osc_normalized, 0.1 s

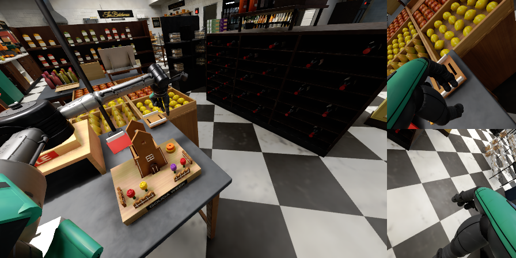R 278 -487 294, 1 0 -100, 78 -62 1, 96, tips 15 -12 123, 21 106 124, 4 106 125, -13 107 122, -28 104 102. L 603 418 130, 1 -1 -100, -63 -78 1, 30, tips 15 -24 124, 23 -69 125, 6 -69 125, -10 -40 66, -22 -39 60. Base. Head 25 30. Camera 156 38 450, 70 37 -62, 42 -91 -7

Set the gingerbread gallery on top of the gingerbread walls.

[0.000, 0.000, 0.000, 0.000, 0.000, 0.000, -1.00, 0.000, 0.000, 0.000, 0.000, 0.000, 0.000, 0.000, 0.000, 0.000, 0.000, 0.000, 0.000, 0.000, 0.000, 0.000, 0.039, 0.150, -0.062, 0.004, -0.005, 0.066, 0.38, 0.000, 0.000, 0.000, 0.000, 0.000, 0.000, 0.000, 0.000, 0.000, 0.000, 0.000, 0.000, 0.000, 0.000, 0.000, 0.000, 0.000, 0.000, 0.000, 0.000]
